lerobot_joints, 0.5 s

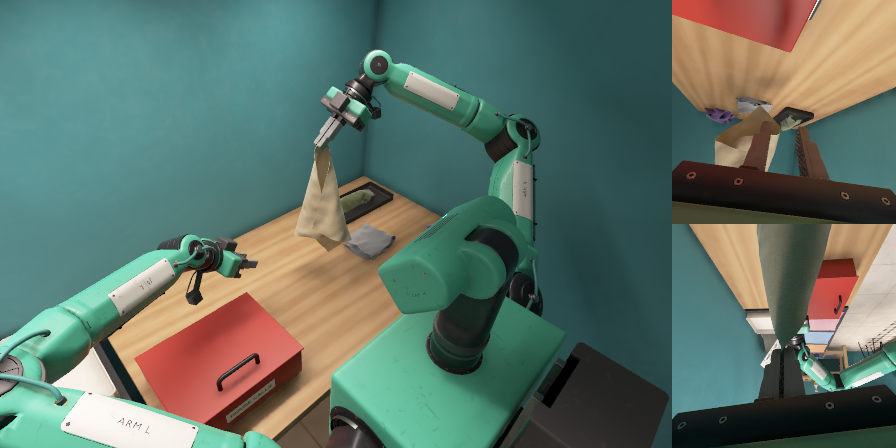R joints 135 51 -105 89 148 -76 127, 561 -194 434, 10 70 -70, -99 -2 -16, 2. L joints 119 39 -117 108 -43 30 -37, 583 25 180, 15 -76 -64, 98 18 1, 28. Torso joints 544. Base. Camera -63 374 841, 56 -56 -61, -69 -72 3
{"right_j1.pos": 135.4, "right_j2.pos": 50.7, "right_j3.pos": -104.9, "right_j4.pos": 89.4, "right_j5.pos": 147.7, "right_j6.pos": -75.7, "right_j7.pos": 126.8, "right_grip.pos": 2, "left_j1.pos": 118.5, "left_j2.pos": 39.1, "left_j3.pos": -117.5, "left_j4.pos": 107.8, "left_j5.pos": -43.3, "left_j6.pos": 29.8, "left_j7.pos": -37.4, "left_grip.pos": 25, "t1.pos": 544.1, "forward.pos": 0.0, "left.pos": 0.0, "turn_left.pos": 0.0}

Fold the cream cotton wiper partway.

{"right_j1.pos": 134.5, "right_j2.pos": 49.4, "right_j3.pos": -103.4, "right_j4.pos": 87.7, "right_j5.pos": 146.8, "right_j6.pos": -79.2, "right_j7.pos": 120.6, "right_grip.pos": 3, "left_j1.pos": 119.2, "left_j2.pos": 38.5, "left_j3.pos": -118.3, "left_j4.pos": 109.6, "left_j5.pos": -44.1, "left_j6.pos": 26.2, "left_j7.pos": -35.1, "left_grip.pos": 25, "t1.pos": 544.1, "forward.pos": 0.0, "left.pos": 0.0, "turn_left.pos": 0.0}
